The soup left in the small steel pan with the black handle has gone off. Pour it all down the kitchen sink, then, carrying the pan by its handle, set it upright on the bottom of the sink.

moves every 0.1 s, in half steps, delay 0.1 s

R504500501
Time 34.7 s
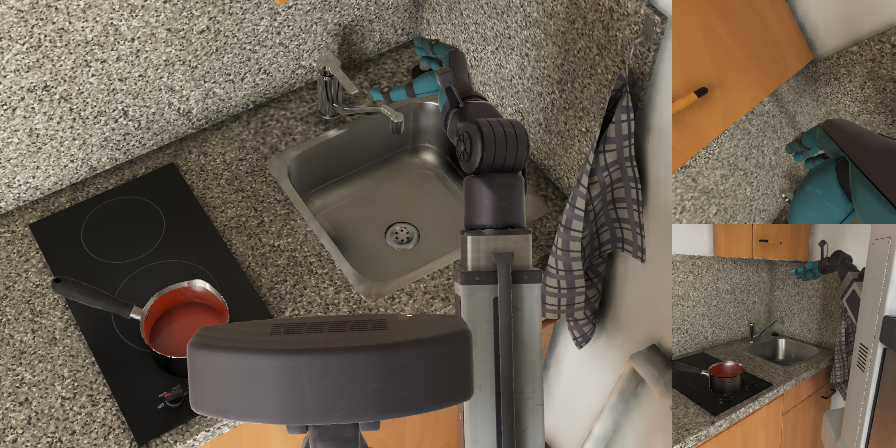C552 R515744504422535551555501583093t515490622i521603619m504605623r487605619l472601598e540745435

Rt507504501i500503499m500501500
Rt534523501i501509496m500510498r500504498
Rt556553489i503523487m500522492r498514493l497504497
Rt552579469i505530479m500531485r497523486l494509493
Rt517588454i504527478m501530481r496529478l491515487
Rt487568460m501520485r497521483l491515485
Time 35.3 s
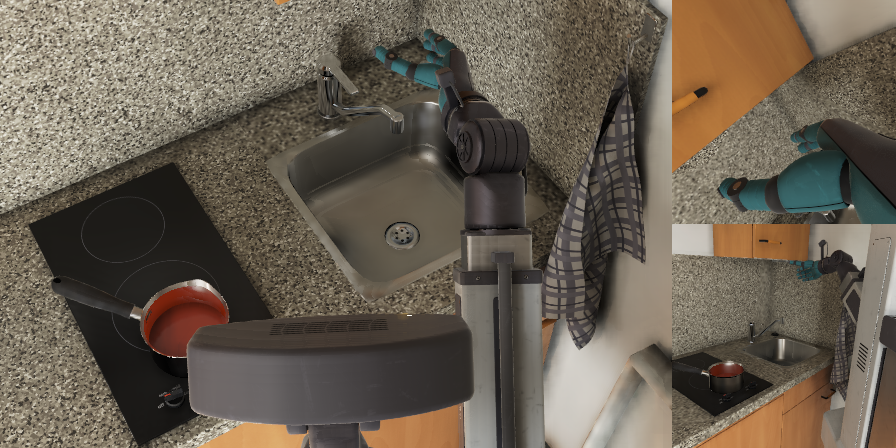C552 R515744504422535551555501583083t560522620i523619612m504620619r487614616l470604597e540745435

Rt479537478i501504496m500512490l495506493
Ri500497503m500506495r499505494l498503497
Rt496502500i499484513m500494505r500499500l500499501
Rt501497503i498467516m500473516r501484511l501495504
Rt503495504i498458511m500456517r502463517l503478513
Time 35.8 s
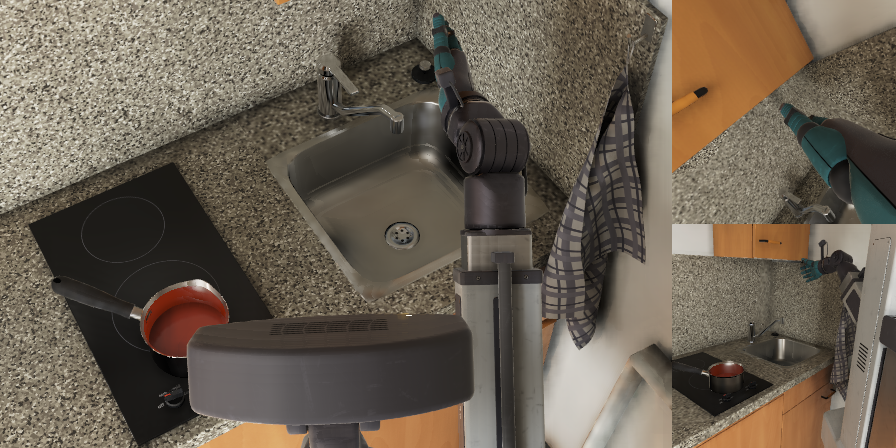C552 R515744504422535551555501583023t559602575i526634599m504647601r483640595l461618584e540745435

Ri498468504m500458510r503460513l505466512
Rt504496502i499484500r502465505l504470507
Ri499492499r501480500l503481501
Ri500496499m500493498r501489499
Rt501499501l501494499
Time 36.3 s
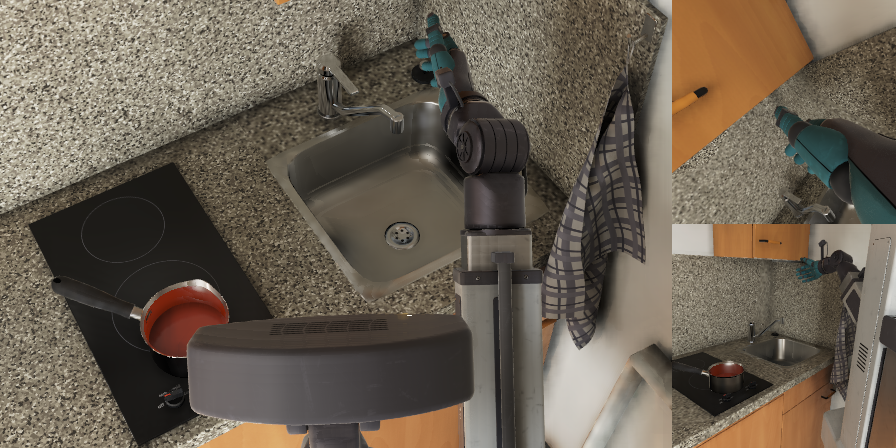C552 R515744504422535551555501583000t563597579i523592611m504597618r486591612l466582597e540745435

R501502503502498501500
R497504501504494500500
R493506502508488497500
R489510500511484494500
R483516500517476489500
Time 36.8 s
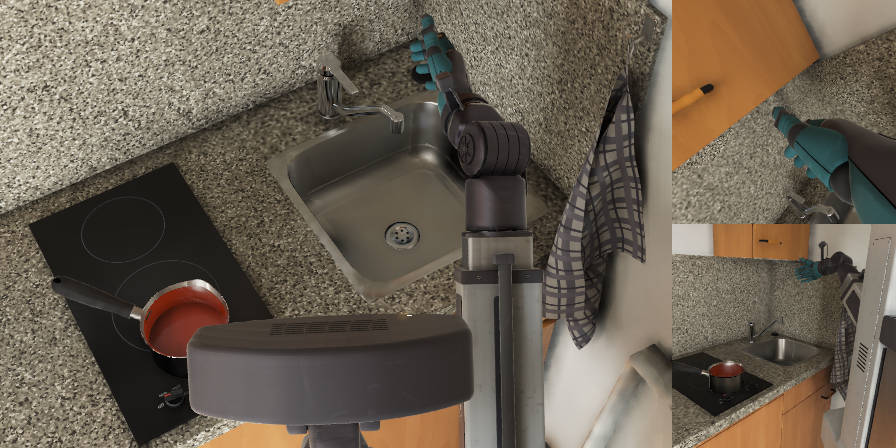C552 R514745504420535549552499585000t564596580i523589610m505593616r487587611l467577596e541746435

R475522497524468488500
R468526494529464488500
R464530492530462488500
R459534490531460486500
R456536487531460486500
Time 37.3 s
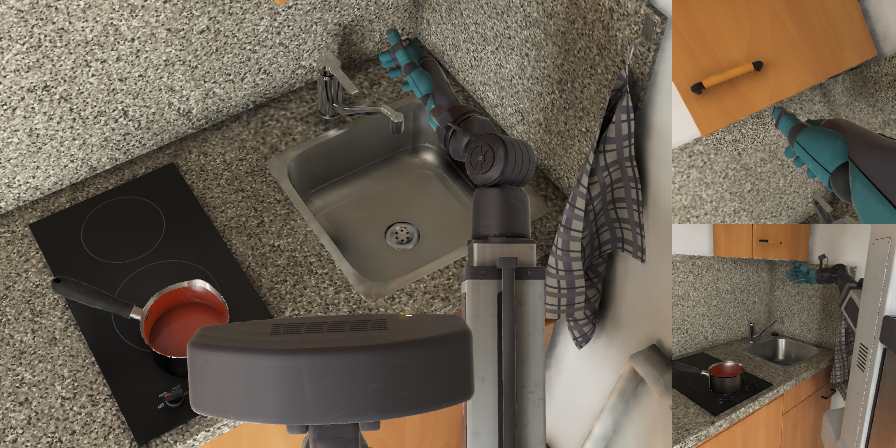C552 R506750502413535534526475593000t564596580i524589610m504593616r487587611l467577596e544757439

R452538485533460487500
R448540484536462486500
R443542482536462486500
R437546480536462486500
R435548479536464486500
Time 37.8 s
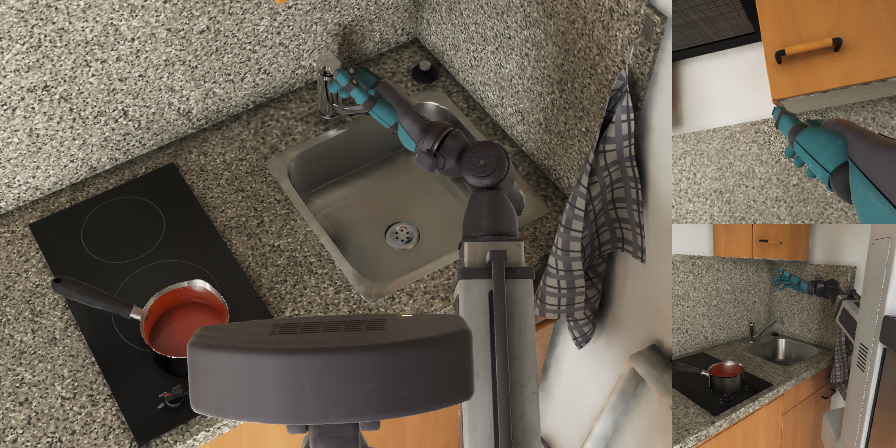C552 R492761497409540513488446583000t564596580i524589610m504593616r487587611l467577596e541769448

R432548477536464486500
R428550476537464487500
R426550475537464489500
R425552473539464488500
R425554473539466488500
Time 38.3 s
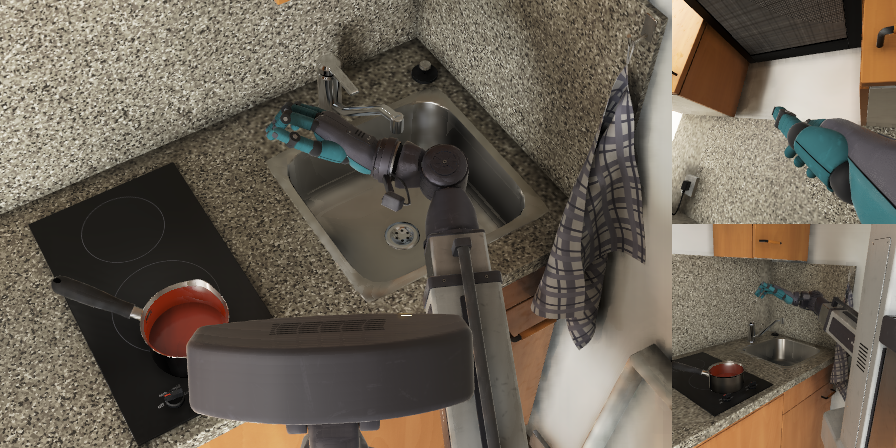C552 R473774490413550499457425551000t564596580i524589610m504593616r487587611l467577596e530779457

R424552474539466488500
R422550474539466488500
R425552473537466487500
R425552473537464487500
R426550475537462487500
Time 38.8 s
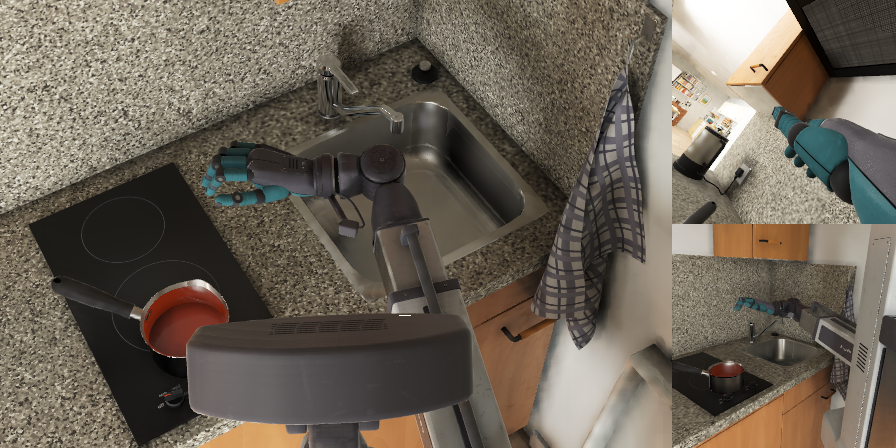C552 R451789483421561494439421505000t564596580i524589610m504593616r487587611l467577596e512785465

R426548475536462484500
R428544476534462483500
R430542477533462483500
R433540478529460481500
R435540479527458481500
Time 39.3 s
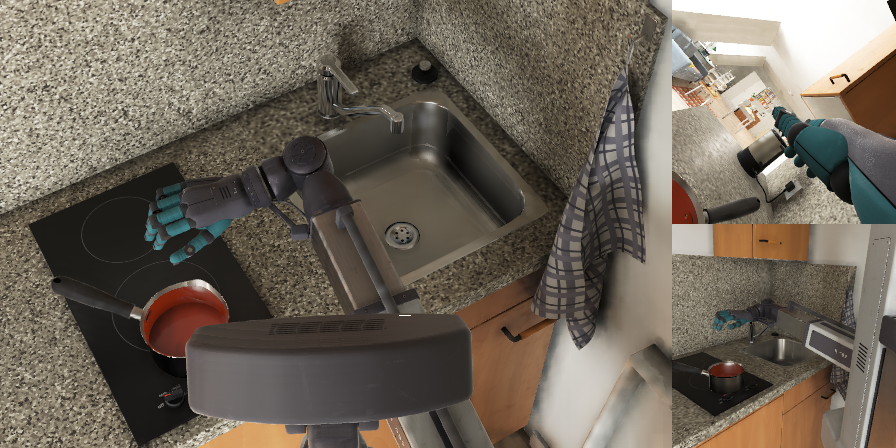C552 R429804475435575491436439453000t564596580i524589610m504593616r487587611l467577596e488786473

R436538481525458480500
R438536482521458478500
R442534484520460478500
R446534485520462478500
R454530486516466481500
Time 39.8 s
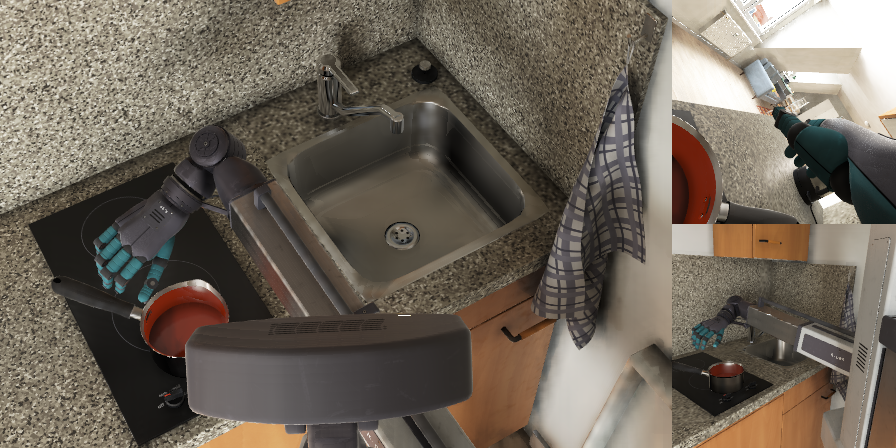C552 R412816469455589488453465419000t564596580i524589610m504593616r487587611l467577596e459783480

R463524490513474484500
R474518494509482488500
R486510499507488494500
R494506500503494497500
R500502500501498498500
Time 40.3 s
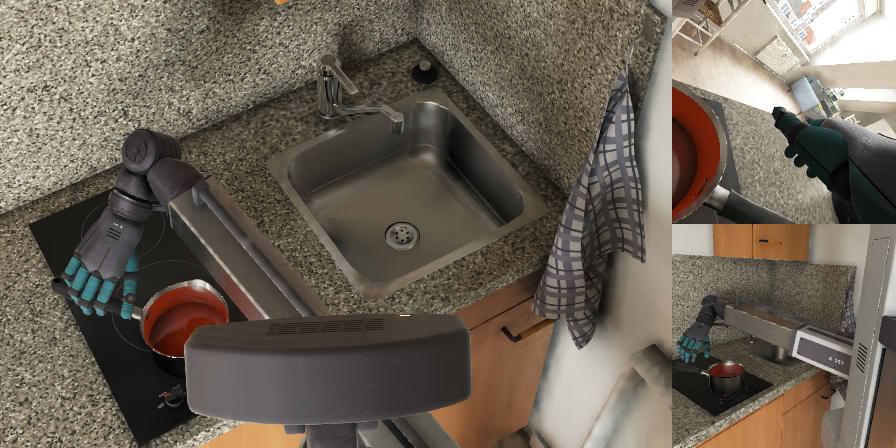C552 R403822467470595490470480407000t564596580i524589610m504593616r487587611l467577596e439782480

hold
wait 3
R503498503
R505498504
hold
hold
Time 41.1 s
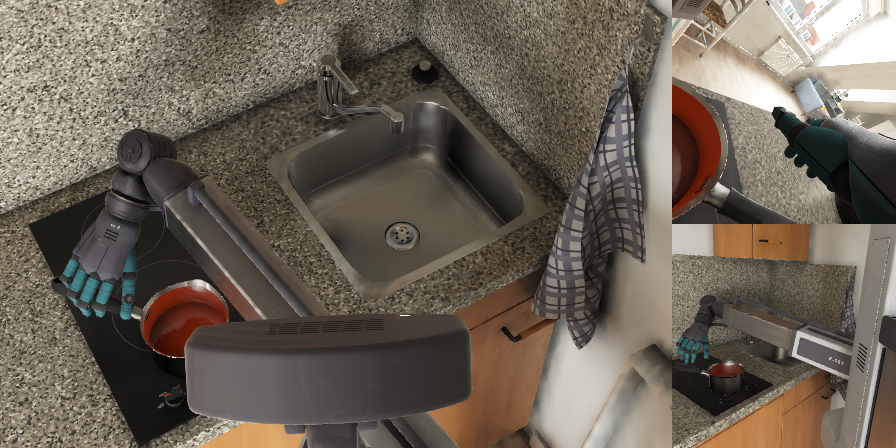C552 R403823467471595490470481406000t564596580i524589610m504593616r487587611l467577596e438782480

hold
R497504503498498499500
R491514505497498497500
R484530507496498494500
R480542507494496493500
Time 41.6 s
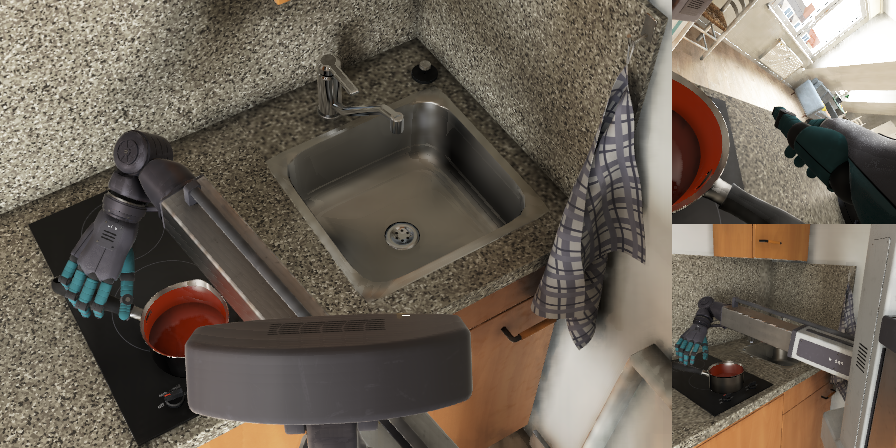C552 R401825467473596488471480406000t564596580i524589610m504593616r487587611l467577596e436784481

R478550506493494491500
R483554506491494490500
R490554503491494490500
R495552502493494491500
R499540502496496494500
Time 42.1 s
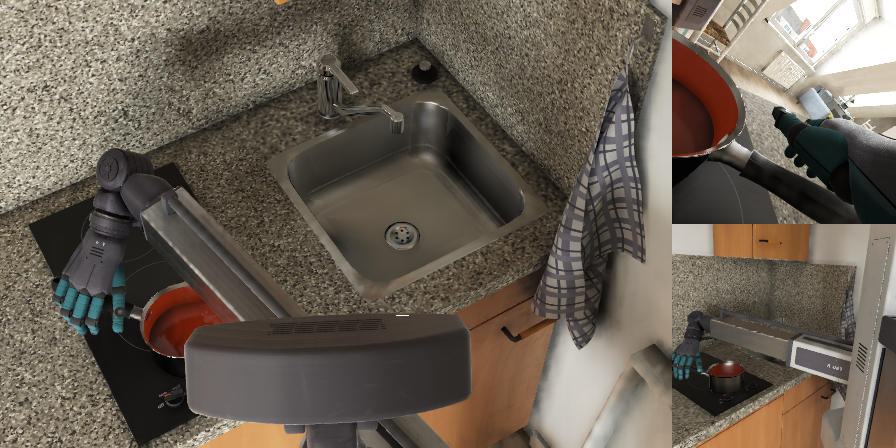C552 R397838468482596480474476407000t564596580i524589610m504593616r487587611l467577596e427796486

R504522501497498497500
R504510500
hold
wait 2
R503500503i499489498m500488498r500489498l501491499
R503502503i499485497m500483497r501484497l502487498
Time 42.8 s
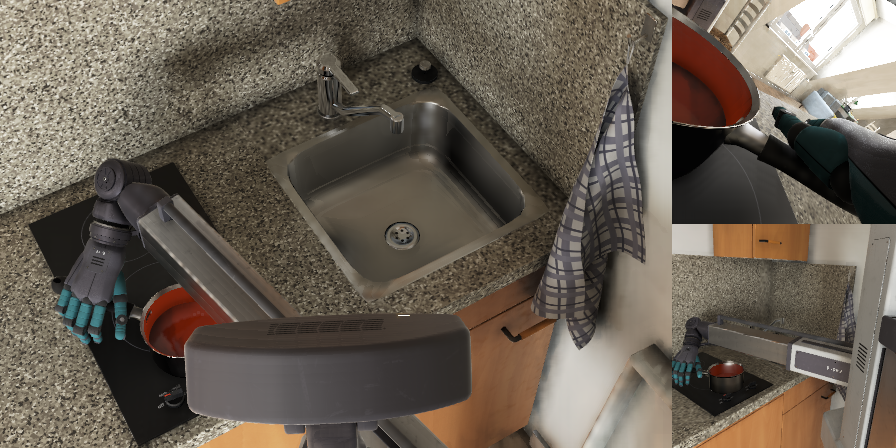C552 R397844468485596477475474407000t564596580i524589610m504593616r487587611l467577596e425803487

R504504501i499485497m500483496r501484496l502487497
R504504501i499485495m500484495r501485495l502488496
Ri499486494m500485493r501486494l502489495
Ri500487493m500486492r501487493l500502500
Ri500488492m500487491r500488492
